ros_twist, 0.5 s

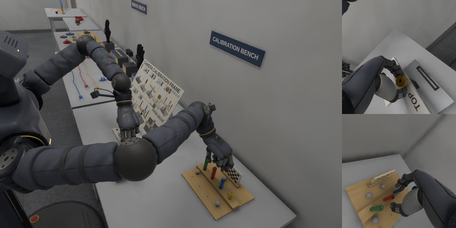R 650 -360 107, 0 1 -100, 50 -86 0, 40, tips 15 20 124, 24 75 126, 6 75 126, -10 40 66, -22 39 60. L 383 -112 120, 0 0 -100, 15 99 0, 35, tips 15 -22 124, 24 -72 125, 6 -72 125, -10 -40 63, -22 -39 58. Base. Camera 192 -737 683, 44 70 -55, 87 -49 8

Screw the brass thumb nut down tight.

right_twist: {linear: {x: 0.000, y: 0.000, z: 0.000}, angular: {x: 0.00, y: 0.00, z: 0.00}}
right_gripper: {position: 0.040}
right_thumb: {thumb_x: 0.000, thumb_y: 0.000, thumb_z: 0.000}
right_index: {index_x: 0.000, index_y: 0.000, index_z: 0.000}
right_middle: {middle_x: 0.000, middle_y: 0.000, middle_z: 0.000}
right_ring: {ring_x: 0.000, ring_y: 0.000, ring_z: 0.000}
right_little: {little_x: 0.000, little_y: 0.000, little_z: 0.000}
left_twist: {linear: {x: -0.002, y: 0.000, z: 0.000}, angular: {x: -0.01, y: 0.01, z: 1.65}}
left_gripper: {position: 0.035}
left_thumb: {thumb_x: 0.000, thumb_y: 0.000, thumb_z: 0.000}
left_index: {index_x: 0.000, index_y: 0.000, index_z: 0.000}
left_middle: {middle_x: 0.000, middle_y: 0.000, middle_z: 0.000}
left_ring: {ring_x: 0.000, ring_y: 0.000, ring_z: 0.004}
left_little: {little_x: 0.000, little_y: 0.000, little_z: 0.000}
cmd_vel: {linear: {x: 0.000, y: 0.000}, angular: {z: 0.000}}
